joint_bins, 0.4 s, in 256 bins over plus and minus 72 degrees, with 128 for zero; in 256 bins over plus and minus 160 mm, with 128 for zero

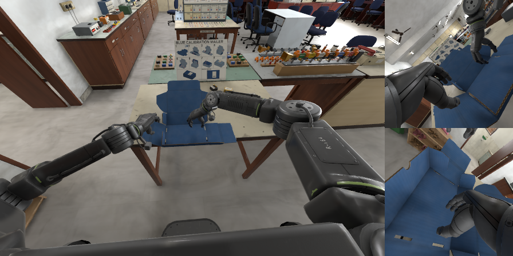R joints 80 24 -100 66 107 -48 -41, 593 -60 58, -2 -10 -99, 27 96 -11, 47, tips 13 9 105, 18 67 106, 3 70 105, -10 70 102, -24 72 92. L joints 42 56 -59 127 15 -52 54, 520 136 150, 41 -12 -90, -83 36 -42, 43, tips 12 -12 104, 18 -68 105, 3 -68 105, -11 -67 102, -23 -68 91. Torso joints 777. Base. Head -4 50. Camera 132 -5 592, 64 -4 -77, -7 -100 0

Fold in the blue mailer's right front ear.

140 147 114 164 99 149 182 154 128 128 128 127 129 128 128 128 128 128 128 128 128 128 128 148 121 114 110 168 136 89 99 128 128 128 128 129 128 128 129 128 128 128 128 128 128 128 127 128 128 128 128 128
